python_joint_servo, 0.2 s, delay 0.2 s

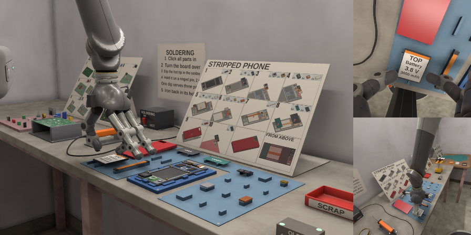R joints -55 41 -14 124 25 21 63, 374 289 40, -1 0 -100, 60 -80 0, 52, tips 0 -39 164, 30 119 162, 0 36 165, -30 124 158. Torso joints 830. Base. Camera 204 -671 308, 35 92 -19, 94 -35 0
arm.servo_j([-0.959, 0.720, -0.240, 2.158, 0.440, 0.375, 1.098])
arm.gripper.move(0.052)
arm.move_thumb(0.000, -0.039, 0.164)
arm.move_index(0.030, 0.119, 0.162)
arm.move_middle(0.000, 0.036, 0.165)
arm.move_ring(-0.030, 0.124, 0.158)
torso.move(0.830)
base.move(0.000, 0.000, 0.000)

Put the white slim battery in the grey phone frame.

arm.servo_j([-0.988, 0.754, -0.265, 2.136, 0.495, 0.376, 1.247])
arm.gripper.move(0.053)
arm.move_thumb(0.000, -0.039, 0.162)
arm.move_index(0.030, 0.121, 0.160)
arm.move_middle(0.000, 0.037, 0.164)
arm.move_ring(-0.030, 0.125, 0.157)
